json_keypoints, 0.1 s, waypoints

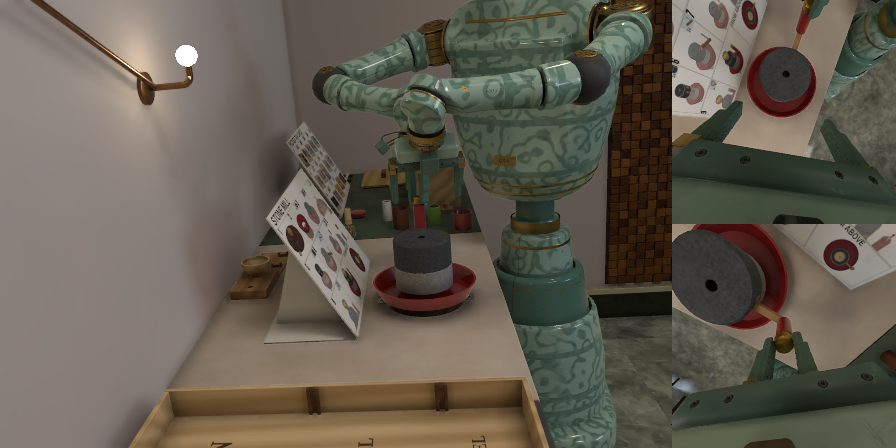R 364 -102 203, -1 0 -100, -12 -99 0, 26. L 528 42 271, -30 -29 -91, -70 71 1, 110. Base. Camera 1510 770 603, -67 -68 -30, -68 72 -10
{"right": {"points": [364.8, -102.5, 322.7, 366.8, -79.6, 202.7, 361.3, -124.9, 202.6]}, "left": {"points": [563.6, 76.1, 380.0, 482.4, 88.2, 271.0, 573.7, -4.5, 270.4]}, "base": [0.0, 0.0, 0.000]}

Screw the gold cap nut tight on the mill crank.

{"right": {"points": [365.0, -102.6, 322.9, 378.3, -87.8, 202.7, 349.6, -117.9, 203.0]}, "left": {"points": [564.2, 75.6, 379.9, 482.9, 88.6, 271.1, 573.4, -4.7, 270.0]}, "base": [0.0, -0.3, 0.000]}
